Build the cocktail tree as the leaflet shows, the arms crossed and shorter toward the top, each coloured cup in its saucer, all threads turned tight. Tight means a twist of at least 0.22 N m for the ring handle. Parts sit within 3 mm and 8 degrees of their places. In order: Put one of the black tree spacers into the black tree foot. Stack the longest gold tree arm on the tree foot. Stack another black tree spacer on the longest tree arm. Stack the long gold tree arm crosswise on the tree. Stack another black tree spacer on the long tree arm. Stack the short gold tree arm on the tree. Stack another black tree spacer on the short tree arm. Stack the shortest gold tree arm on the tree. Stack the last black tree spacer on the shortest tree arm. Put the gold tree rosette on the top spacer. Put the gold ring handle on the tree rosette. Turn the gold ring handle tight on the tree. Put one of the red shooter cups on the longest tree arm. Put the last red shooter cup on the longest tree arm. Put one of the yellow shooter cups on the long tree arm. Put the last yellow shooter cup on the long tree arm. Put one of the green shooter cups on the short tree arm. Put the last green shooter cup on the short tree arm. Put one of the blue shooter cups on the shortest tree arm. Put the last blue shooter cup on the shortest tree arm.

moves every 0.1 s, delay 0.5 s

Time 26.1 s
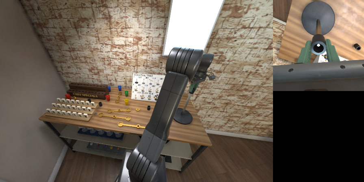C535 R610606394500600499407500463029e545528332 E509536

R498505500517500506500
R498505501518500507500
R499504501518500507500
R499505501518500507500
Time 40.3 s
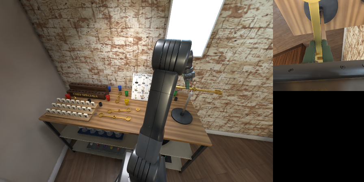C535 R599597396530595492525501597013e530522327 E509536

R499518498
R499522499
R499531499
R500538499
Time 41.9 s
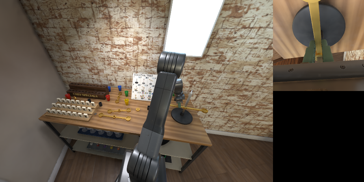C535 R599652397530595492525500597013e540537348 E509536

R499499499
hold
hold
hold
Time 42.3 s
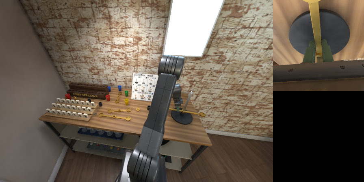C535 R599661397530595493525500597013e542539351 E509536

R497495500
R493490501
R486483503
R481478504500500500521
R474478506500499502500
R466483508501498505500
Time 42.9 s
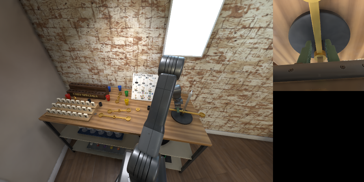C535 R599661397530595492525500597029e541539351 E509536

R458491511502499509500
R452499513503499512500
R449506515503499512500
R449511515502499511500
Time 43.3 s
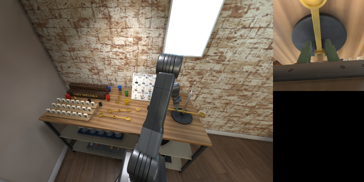C535 R591652399529595493524500597029e536535347 E509536

R450515515502499510500
R452516515502498508500
R453515515502497506500
R453515514501496505500
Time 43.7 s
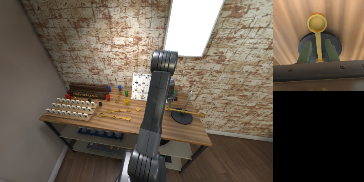C535 R572651405515599497522500597043e529532346 E509536

R458513512500497503500
R466511509500497502500
R477507506
R486504504501499501500
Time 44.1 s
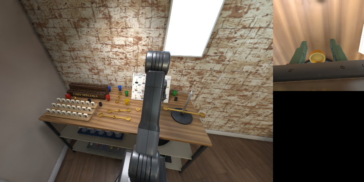C535 R554657411504600499520500598050e522535351 E509536

R493501502
hold
hold
hold
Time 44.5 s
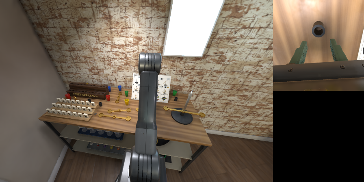C535 R537663416500600499515501599050e516538355 E509536

hold
hold
R501499499
hold
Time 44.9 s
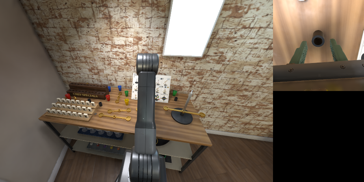C535 R535663417500600500515500599050e515538356 E509536

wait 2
R500504499500500500492
R501509499
R501515499
R500518498
R500516499
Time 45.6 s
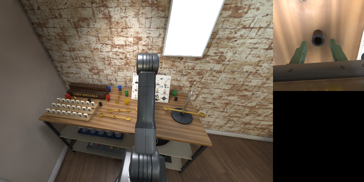C535 R535663417500600500515500599050e515538356 E509536

R500511499
R500505499
hold
hold
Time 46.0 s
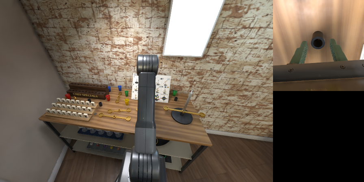C535 R535670417500600500515500599042e516541359 E509536

R500499499500500500484
hold
hold
hold
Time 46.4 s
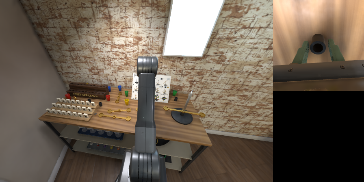C535 R535672417500600500515500599042e516542361 E509536

hold
hold
R500494499
R501487499
R507476497
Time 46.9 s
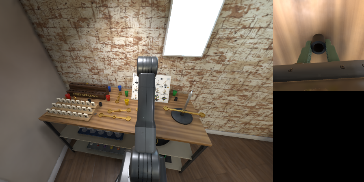C535 R535672417500600500515500599029e516542361 E509536

R514467496
R523461493
R529459491500500501500
R533458490
R534458490
R534459489500500499500
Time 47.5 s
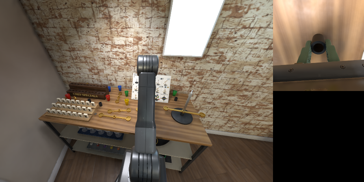C535 R537665416500600500515500599029e517537355 E509536

R534459488
R534459487499500499500
R535460488499500498500
R535461488
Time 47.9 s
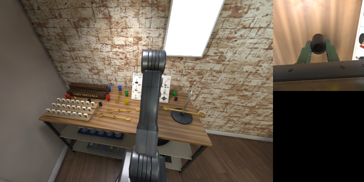C535 R550648413499600500515500599029e523530345 E509536

R535460487500499499500
R535460487
R535461487500500500500
R535462487
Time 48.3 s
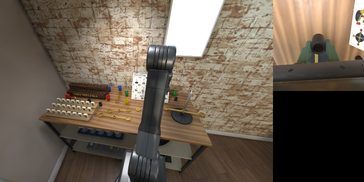C535 R565630408500600500515500599029e527526336 E509536

R536462487
R538464488500500500500
R540468488
R539475490
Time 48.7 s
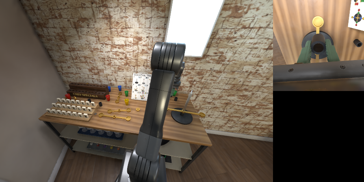C535 R580613403501600500514500599029e531523330 E509536

R535482492500500500500
R526490494
R516495496
R506498498500500500500
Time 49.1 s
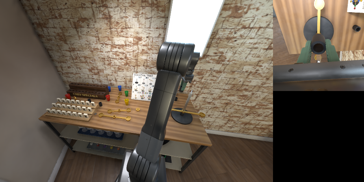C535 R596598398500600500514500599029e537524329 E509536

hold
hold
hold
R499499499
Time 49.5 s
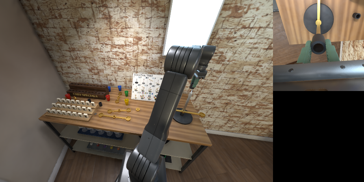C535 R610591395500600500514500599029e544527331 E509536

hold
R498498499
hold
R498499499
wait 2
R498505499
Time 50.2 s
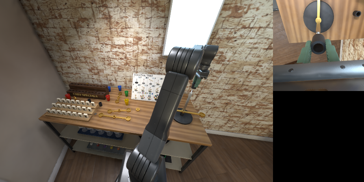C535 R611591395500600500514500599029e544527331 E509536

R498512498
R499520499
R499526499
R499528499
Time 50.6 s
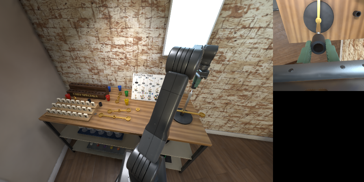C535 R611591395500600500514500599029e544527331 E509536

R499526498
R499525498
R499525499
R499521500500500497500
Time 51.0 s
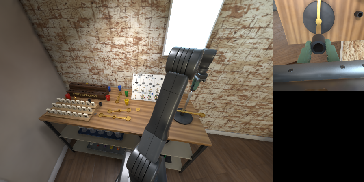C535 R611601395500600500514500599029e544528331 E509536

R499515499499500493500
R499508499498500488500
R500506499498500484500
R501505499498500481500
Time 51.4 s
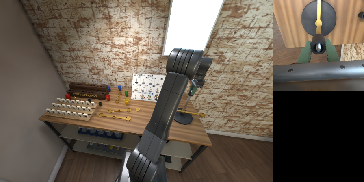C535 R611612394500600500514500599029e545529333 E509536

R501504499497500481500
R501504499497500481500
R501505498497500481500
R501504498497500480500
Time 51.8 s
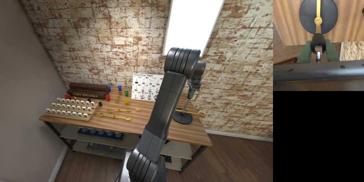C535 R611616394516599497515501599029e542528333 E509536

R501504498497500481500
R501504498497500482500
R501505498498500483500
R501510499498500487500
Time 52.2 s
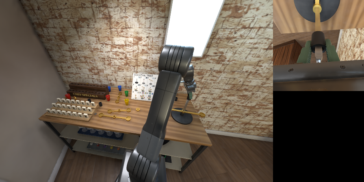C535 R612619394546589493515501599029e536526333 E509536

R501517499499500493500
R500528499
R500537498500500500500
R500543498500500502500
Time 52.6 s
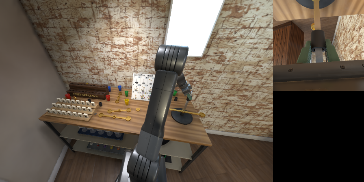C535 R612621394565575490515500599029e534527335 E509536

R500543498
R500538499500500501500
R499531498500500501500
R499521499
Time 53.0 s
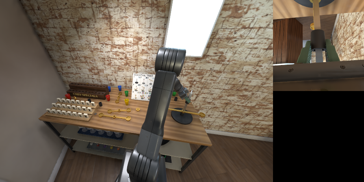C535 R612632394569571489515500599029e536531342 E509536

R499513499500500500519
R500506499
hold
hold
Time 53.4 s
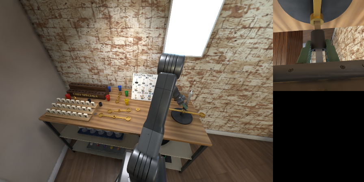C535 R612649394568573490515500599029e541538349 E509536

R499499499
hold
hold
hold
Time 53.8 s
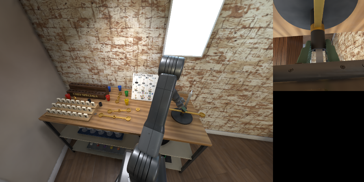C535 R612653394568573490515500599037e542540351 E509536

R495495500
R490489501
R483480502
R477475502500500501486
R472476503500497501500
R470480502500492501500
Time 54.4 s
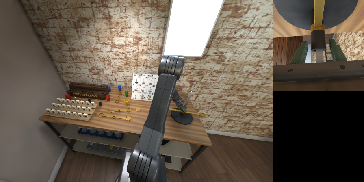C535 R612652394568573490515500599048e541539351 E509536

R469486502500487503500
R468491501500483504500
R468495501500481504500
R467495501500481504500
